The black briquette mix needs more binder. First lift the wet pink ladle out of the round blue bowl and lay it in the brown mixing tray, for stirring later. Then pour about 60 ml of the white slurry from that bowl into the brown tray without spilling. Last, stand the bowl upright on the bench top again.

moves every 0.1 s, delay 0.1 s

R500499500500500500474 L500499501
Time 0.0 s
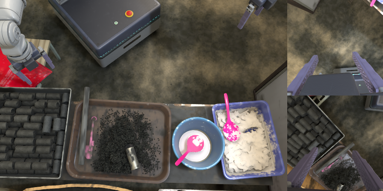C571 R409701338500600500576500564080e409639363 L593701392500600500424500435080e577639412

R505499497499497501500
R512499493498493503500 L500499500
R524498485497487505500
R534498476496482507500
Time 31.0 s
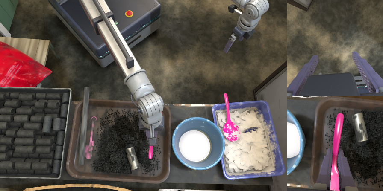C571 R504746291504597478400505505011e490686326 L593748392500600500424500435080e577686412

R500527500e500523498 L500528500e500523500
R499527500e500523499 L500528500e500523500
R499528501e500523499 L500529500e500523500
R500527501e500523499 L499528501e500523500
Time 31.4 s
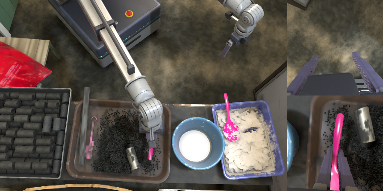C571 R505755290504598478400505505011e490694326 L593757392500600500424500435080e577694411

R500523501e500523501 L499524501e500523500
R500516500e500518502 L500517500e500518500
hold
hold
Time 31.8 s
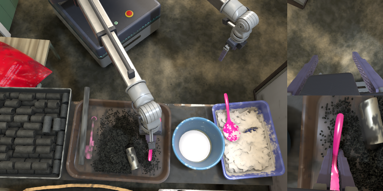C571 R504765290504597477400505505011e490704327 L593766392500600500424500435080e577704411

hold
hold
hold
R500499501500500500515
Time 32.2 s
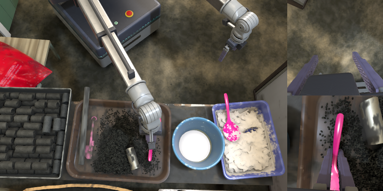C571 R505765290504597477400505505011e490703327 L593766392500600500424500435080e577703411

hold
hold
R500498500
hold
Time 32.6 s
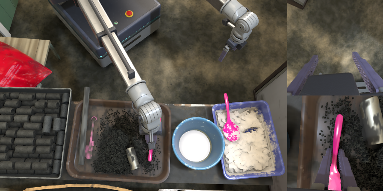C571 R505765291504597477400505505020e490703327 L593766392500600500424500435080e577703411

hold
hold
hold
hold
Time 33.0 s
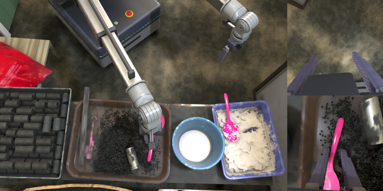C571 R505765291504597477400505505026e490703327 L593766392500600500424500435080e577703411

hold
hold
hold
hold
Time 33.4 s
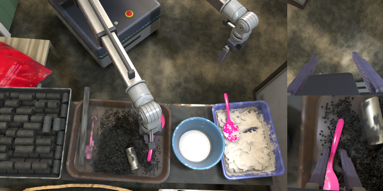C571 R505765291504597477400505505026e490703327 L593766392500600500424500435080e577703411

hold
hold
hold
hold
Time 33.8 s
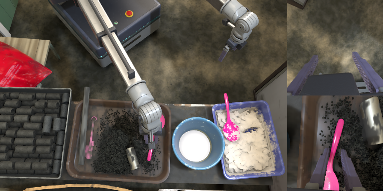C571 R505765291504597477400505505026e490703327 L593766392500600500424500435080e577703411

hold
hold
hold
hold
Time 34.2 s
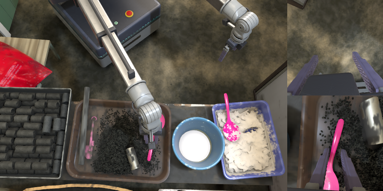C571 R505765291504597477400505505026e490703327 L593766392500600500424500435080e577703411

hold
hold
hold
hold
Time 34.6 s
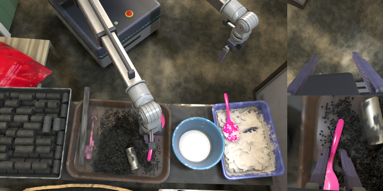C571 R505765291504597477400505505026e490703327 L593766392500600500424500435080e577703411

hold
hold
hold
hold
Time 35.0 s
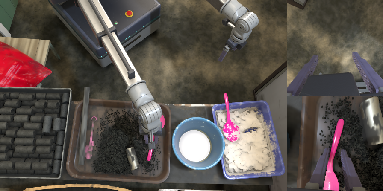C571 R505765291504597477400505505026e490703327 L593766392500600500424500435080e577703411

hold
hold
hold
hold
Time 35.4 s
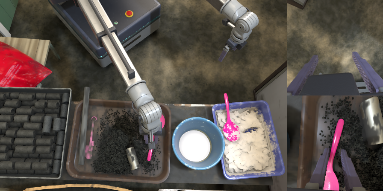C571 R505765291504597477400505505026e490703327 L593766392500600500424500435080e577703411

hold
hold
hold
hold
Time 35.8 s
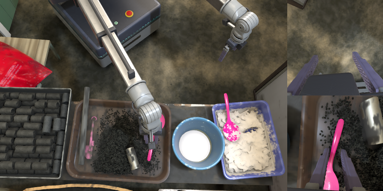C571 R505765291504597477400505505026e490703327 L593766392500600500424500435080e577703411

hold
hold
hold
hold
